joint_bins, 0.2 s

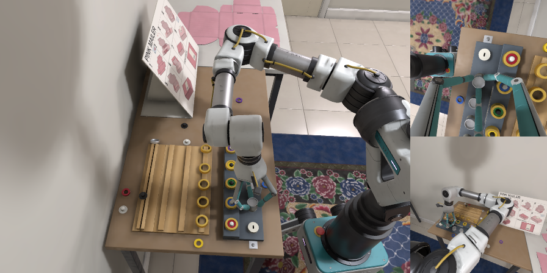R joints 111 37 -91 113 -75 85 -75, 437 -20 37, -14 14 -98, 85 -48 -20, 27, tips 0 -19 199, 17 10 199, -18 10 199. Torso joints 164. Camera 651 394 907, -10 -61 -79, -99 14 2

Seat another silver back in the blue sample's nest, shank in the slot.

129 125 131 127 128 133 104 18 128 128 128 128 128 128 128 128 128 128
